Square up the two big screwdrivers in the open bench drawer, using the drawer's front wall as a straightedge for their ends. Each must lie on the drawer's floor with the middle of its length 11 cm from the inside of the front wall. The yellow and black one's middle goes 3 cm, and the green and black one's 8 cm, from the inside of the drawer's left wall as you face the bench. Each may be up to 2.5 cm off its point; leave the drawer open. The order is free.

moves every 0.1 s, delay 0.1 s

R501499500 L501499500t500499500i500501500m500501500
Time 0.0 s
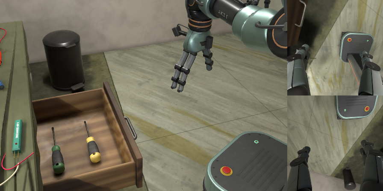C536 R609616558500600500429500429126t500425646i512574647m488574647e663581504 L531622443500600500571500571126t500575645i512426647m488426647e563557370

L501499500500507500500t500491500i500509500m500509500
L501499500500519500500t500488500i500512500m500512500
R500500500 L500500500500532500500t500489500i500511500m500511500
L500500500500542500500t500492500i500511500m500511500
L500499500500547500500t500494500i500511500m500511500
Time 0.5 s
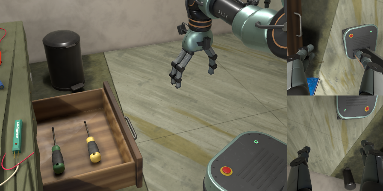C536 R609616558500600500429500429126t500425646i512574647m488574647e663581504 L531622443500600500590500543106t500562646i512439647m488439647e563557370

L501499500500551500500t500494500i500511500m500511500
L501499500500553500500t500494500i500511500m500511500
L501499500500552500500t500493500i500511500m500511500
L501499500500553500500t500492500i500511500m500511500
L500500500500552500500t500492500i500511500m500511500
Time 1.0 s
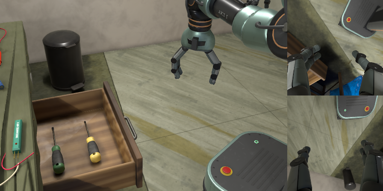C536 R609616558500600500429500429126t500425646i512574647m488574647e663581504 L532622443500600500589500454079t500552646i512456647m488456647e563557371

L500500500500550500500t500491500i500505500m500505500
L500499500500548500500t500491500i500505500m500505500
L501499500500542500500t500491500
L501499500500535500500t500501500i500502500m500502500
L492499496500529499500t500492498i500509498m500509498
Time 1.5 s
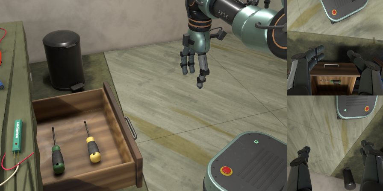C536 R609616558500600500429500429126t500425646i512574647m488574647e663581504 L531622443500600500524500403058t500540646i512465647m488465647e563557371

L478499489500524498500t500496500i500501500m500501500
L468499485499520498500t500491499i500506499m500506499
L465499483499519497500t500499500i500497500m500497500
L465499484499518497500i500497500m500497500
L466498484498518498500
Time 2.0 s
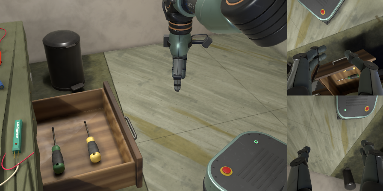C536 R609616558500600500429500429126t500425646i512574647m488574647e663581504 L518622437504600498483499402048t500534645i512469646m488469646e540542366

L465497484498518498500
L465497484498519498500
L466498484498519498500
L466499483498519498500
L466498484498518498500
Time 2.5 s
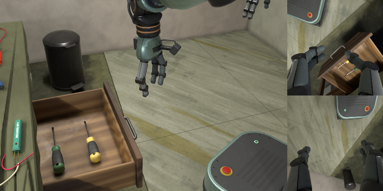C536 R609616558500600500429500429126t500425646i512574647m488574647e663581504 L499621428507600493450497413051t500535645i512466646m488466646e524527368

L466498484497518498500
L467498484497519499500
L467499483497519499500
L466498483497519499500
L466498484497519500500
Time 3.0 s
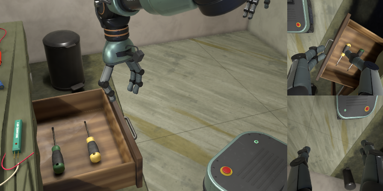C536 R609616558500600500429500429126t500425646i512574647m488574647e663581504 L480621420507599486424496435051t500535645i512466646m488466646e523532371

L467498484497519500500
L468498485497518500500
L472498487497516500500
L476498488497514501500
L485498492498509501500
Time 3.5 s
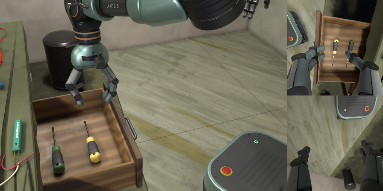C536 R609616558500600500429500429126t500425646i512574647m488574647e663581504 L462621412502598480408494462051t500535645i512466646m488466646e522540377

L495498497499504501500
hold
hold
L501499500
hold
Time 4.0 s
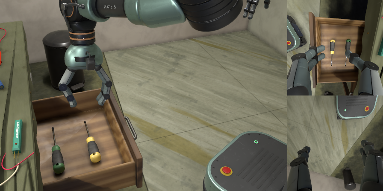C536 R609616558500600500429500429126t500425646i512574647m488574647e663581504 L459621411500598478406493468051t500535645i512466646m488466646e521541379

hold
hold
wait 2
L501497500
hold
hold
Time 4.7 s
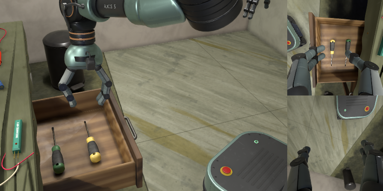C536 R609616558500600500429500429126t500425646i512574647m488574647e663581504 L459620411500598478406493468051t500535645i512466646m488466646e521541379

hold
R501501500 L502500500
R501506500e500507500 L502505500e500507500
R501513500e500515500 L501512500e500514500
R501520500e500520500 L501519500e500521501
R501524500e501520499 L501523500e501525502
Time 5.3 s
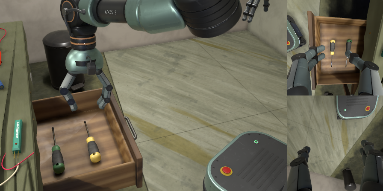C536 R609621558500600500429500429126t500425646i512574647m488574647e663584504 L459625411500598478406493468051t500535645i512466646m488466646e521544379

R501525500e502521499 L501525500e502526503
R502522500e501521500 L501522500e501524502
R502520500e501521500 L501519500e500521500
R501520500e500521500 L501518500e500520500
R501521500e499521500 L502519500e500521500
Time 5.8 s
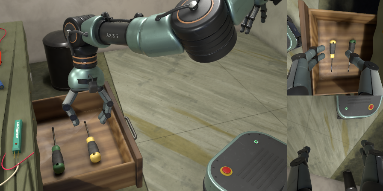C536 R609633558500600500429500429126t500425646i512574647m488574647e663595504 L459637411500598478406493468051t500535645i512466646m488466646e522557380

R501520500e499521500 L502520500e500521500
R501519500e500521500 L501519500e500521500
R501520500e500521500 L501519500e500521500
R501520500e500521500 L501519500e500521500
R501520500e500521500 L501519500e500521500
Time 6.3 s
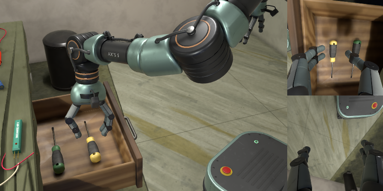C536 R609645558500600500429500429126t500425646i512574647m488574647e663606504 L460648411500598478406493468051t500535645i512466646m488466646e522568379

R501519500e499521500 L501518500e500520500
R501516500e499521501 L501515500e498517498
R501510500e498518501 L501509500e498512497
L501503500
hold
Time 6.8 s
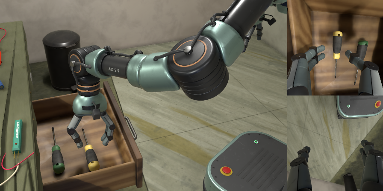C536 R609653558500600500429500429126t500425646i512574647m488574647e663617504 L460657411500598478406493468051t500535645i512466646m488466646e521577379

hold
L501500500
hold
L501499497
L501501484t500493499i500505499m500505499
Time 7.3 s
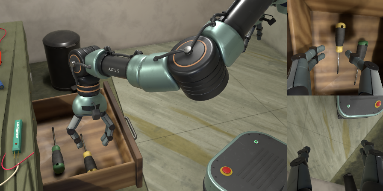C536 R609653558500600500429500429126t500425646i512574647m488574647e663617504 L459657411500598478406493468051t500535645i512466646m488466646e521577379

L501504472t500499500i500501500m500501500
L501511469t500491498i500507499m500507499
L501517475t500501501i500500501m500500501
L501520486t500502501
L501519496t500497501i500503501m500503501
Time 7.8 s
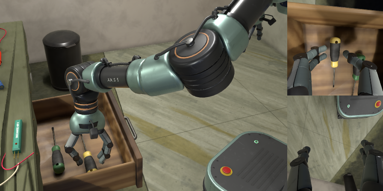C536 R609653558500600500429500429126t500425646i512574647m488574647e663617504 L459662398500598478406493468043t500530645i512470646m488470646e522572374

L501515500i500505500m500505500
L501509501i500505500m500505500
L501504500t500495500i500505500m500505500
Lt500495500i500505500
Lt500495500i500505500
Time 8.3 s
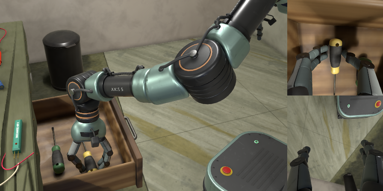C536 R609653558500600500429500429126t500425646i512574647m488574647e663617504 L460667398500598479405493468033t500524645i512476647m488473646e524579377

Lt500501500i500501500
Lt500501500
hold
Lt500494499i500505499m500503500
Lt500484494i500512496m500510498
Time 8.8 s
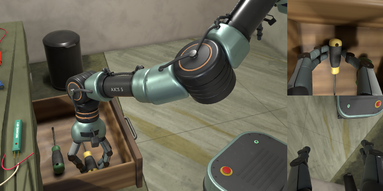C536 R609653558500600500429500429126t500425646i512574647m488574647e663617504 L460667398501598479405494468032t500524646i512477647m488474646e524579377

Lt500475489i500520493m500518495
Lt500476489i500522492m500518495
L500500500499499501500i500524491
L501492499499494501500
L503483499499489502500
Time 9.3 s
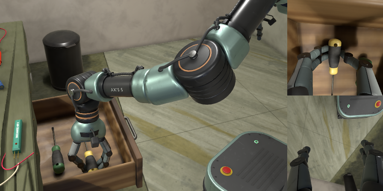C536 R609653558500600500429500429126t500425646i512574647m488574647e663617504 L459668398501598478406493467025t500519644i512477647m488477645e524579377

L505480500498485503500t500481492i500521492m500515495
L506482500498483504500t500486495i500518494m500511497
L506487500498482504500
R501500500 L505491500497482503500t500483493i500520493m500513496
L505494500497482502500t500480492i500521492m500515495
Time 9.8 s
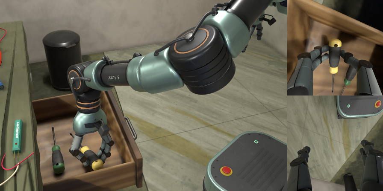C536 R609653558500600500429500429126t500425646i512574647m488574647e663617504 L462660397502597475420486441025t500520644i512478647m488477646e521570373

L505496500498482503500t500477490i500523491m500517494
L506498500498482503500
L506498499497482502500i500524491m500518494
L505499499497482502500
L505499500496482502500
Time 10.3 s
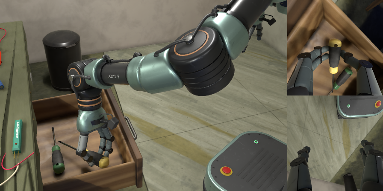C536 R609653558500600500429500429126t500425646i512574647m488574647e663617504 L464659397507596472445480419025t500519644i512478647m488477646e521571374

L505499500496482502500
L506499500496482501500
L505499499496483501500
L505500499496482501500
L505499499496482501500
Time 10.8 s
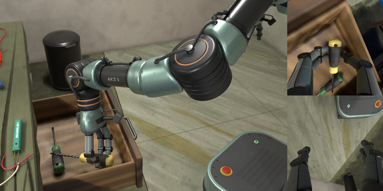C536 R609653558500600500429500429126t500425646i512574647m488574647e663617504 L467659397514594468474473408025t500519644i512478647m488477646e522576377

L505499500496482501500
L505499499496482501500
L505499499496481500500
L505499499496482500500
L505499500497483500500
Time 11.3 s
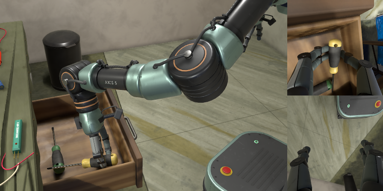C536 R609653558500600500429500429126t500425646i512574647m488574647e663617504 L469660396525591468506466406025t500519644i512478647m488477646e522580380

L505499500497485500500
L504499500498488500500
hold
L501498500499498500500
hold
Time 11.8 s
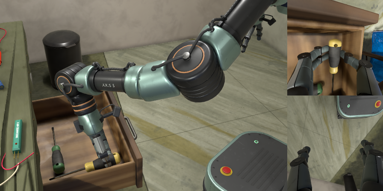C536 R609653558500600500429500429126t500425646i512574647m488574647e663617504 L471660396531590470524462411025t500519644i512478647m488477646e521581382

hold
L501500499
L504505498
L506511497500499500500
L507513497
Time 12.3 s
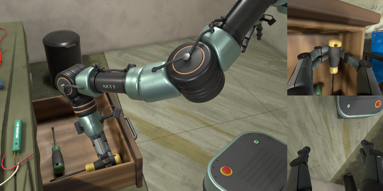C536 R609653558500600500429500429126t500425646i512574647m488574647e663617504 L471661396532590470525461411025t500519644i512478647m488477646e521582383

L507512499
L506509499
L504506499t500483493i500519493m500514495
L502503500t500494498i500506498m500505499
Lt500501500i500499500m500499500
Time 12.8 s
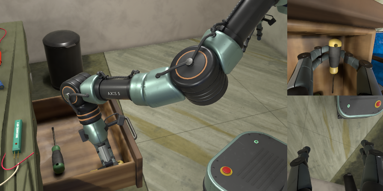C536 R609653558500600500429500429126t500425646i512574647m488574647e663617504 L474666395532590470525461411025t500520644i512478647m488478645e523585384

Lt500501500i500497500m500497501
L502501499t500501499i500496500m500495501
Lt500501499i500496500m500494501
Lm500493501
Lm500493502
Lm500492503
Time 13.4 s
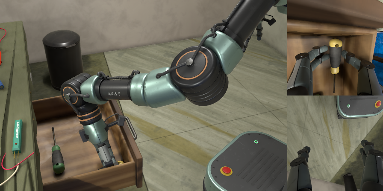C536 R609653558500600500429500429126t500425646i512574647m488574647e663617504 L474667395532590470525461411031t500524644i512474647m488478644e523585384

Lm500490503
Lm500489503
L502500500m500488503
L502499501m500487503
Lm500486503
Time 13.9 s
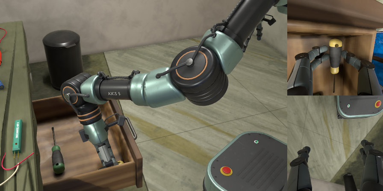C536 R609653558500600500429500429126t500425646i512574647m488574647e663617504 L474666395532590470525461411032t500524644i512473647m488477645e523585384

hold
Lm500487503
L501501501m500486503
L501500501501500500500t500502500i500499500m500485503
L498492504501502500500m500484503
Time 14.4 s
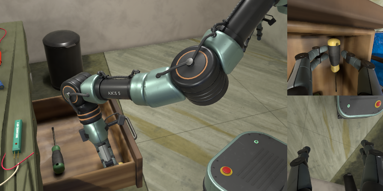C536 R609653558500600500429500429126t500425646i512574647m488574647e663617504 L474666395532590470526461411033t500524644i512473647m488475645e523585384

L494484507501506500500t500502501i500501500m500492502
L489481508501512500500t500502501m500500501
L487482507501516500500m500508499
L486487507501518500500m500508499
L486492506501519500500
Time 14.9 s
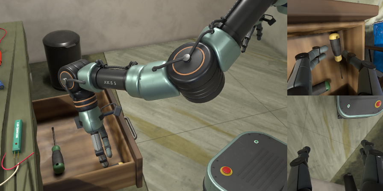C536 R609653558500600500429500429126t500425646i512574647m488574647e663617504 L468659398526590466508463407038t500527645i512474646m488469647e521583383

L486496505502519500500
L486497504502519501500
L487498503502519501500
L487498503502519500500
L486498503502518500500
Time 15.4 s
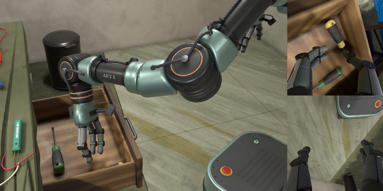C536 R609653558500600500429500429126t500425646i512574647m488574647e663617504 L460658401513592462476466409037t500527645i512474646m488473647e521584386

L486498504502519500500
L487499504502519499500
L486499503502519499500
L486498503501518500500
L486498503501519500500
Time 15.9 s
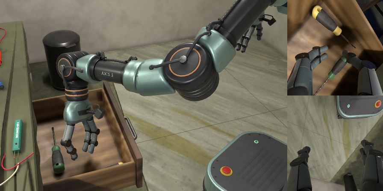C536 R609653558500600500429500429126t500425646i512574647m488574647e663617504 L452658403501593463445470422037t500527645i512474646m488473647e520585388

L487498504502519499500
L486498503502519499500
L486498503501518499500
L486498503501518499500
L486498503502519499500
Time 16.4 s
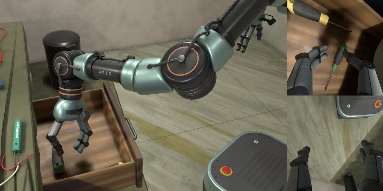C536 R609653558500600500429500429126t500425646i512574647m488574647e663617504 L444657405491594467421473444037t500527645i512474646m488473647e519585389

L487499503501519499500
L489499502501515499500
L492498502501512499500
L496498501
L500499501500502500500
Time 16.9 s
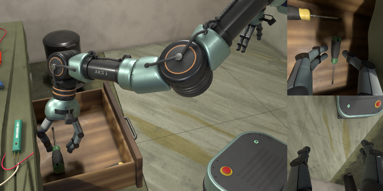C536 R609653558500600500429500429126t500425646i512574647m488574647e663617504 L438657406485595473408476468037t500527645i512474646m488473647e518585391

L501499500
hold
L501498500
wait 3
L501505498501501500500
L501512497502501500500
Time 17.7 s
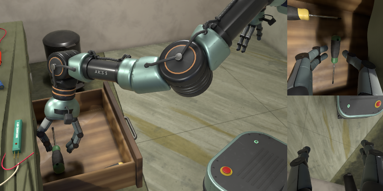C536 R609653558500600500429500429126t500425646i512574647m488574647e663617504 L437657406485595473408476469037t500527645i512474646m488473647e518585391

L500516496503501499500
L498516495503501498500
L497513495503500498500
L497511496503500498500t500497500i500504500m500505499
L498508497t500496500i500505500
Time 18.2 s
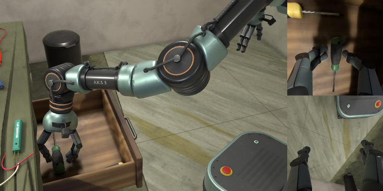C536 R609653558500600500429500429126t500425646i512574647m488574647e663617504 L436666404488597478407481469036t500527645i512474646m488473647e517587394

L499506497501501499500t500496500i500505500m500505500
L500504498t500496500i500505500m500503501
Lt500500501i500501500m500498501
Lt500490497i500507498m500505499
Lt500480492i500515494m500513496
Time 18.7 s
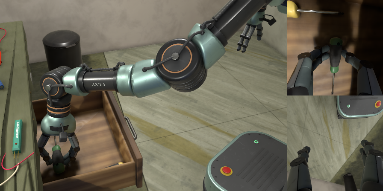C536 R609653558500600500429500429126t500425646i512574647m488574647e663617504 L436667404489597480406483469029t500524646i512478647m488478646e516587397

Lt500474488i500520492m500519494
hold
L501502499i500520492
hold
L501501499500499500500
L504493499500494501500
L508484500499489501500
L511479501499485502500
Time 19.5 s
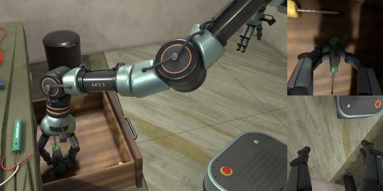C536 R609653558500600500429500429126t500425646i512574647m488574647e663617504 L436667403490597480407483466026t500522644i512479646m488479645e516587396

L513480503499482502500t500481493i500516495m500515496
L514486503499481502500t500483494i500514496m500513496
L513491503499481502500t500481493i500516495m500515495
L513494502499481501500t500478491i500519493m500517494
L513496502499481501500t500476489i500521492m500519492
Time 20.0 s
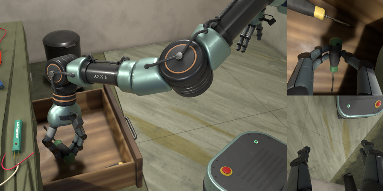C536 R609653558500600500429500429126t500425646i512574647m488574647e663617504 L442660404493597475423479440026t500522645i512479646m488478646e518584390

L513497502499481501500
L514498502499482501500m500519493
L514499502499481501500
L513500502498481501500
L512500502498482501500
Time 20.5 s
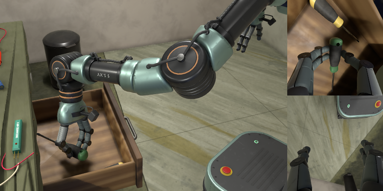C536 R609653558500600500429500429126t500425646i512574647m488574647e663617504 L449659405501596472449476417026t500522644i512479646m488479646e519585389

L513499502498481501500
L514499502499481501500
L513499502499482501500
L513499502498481501500
L513499502498481500500
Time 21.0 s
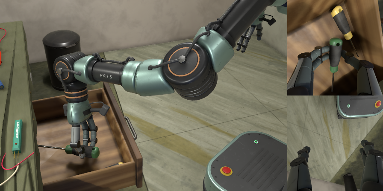C536 R609653558500600500429500429126t500425646i512574647m488574647e663617504 L456659406510595470480473406026t500522644i512479646m488479646e520586389

L513500502498481500500
L513500502498481500500
L513499502498481500500
L513499501498482500500
L511499501499484500500
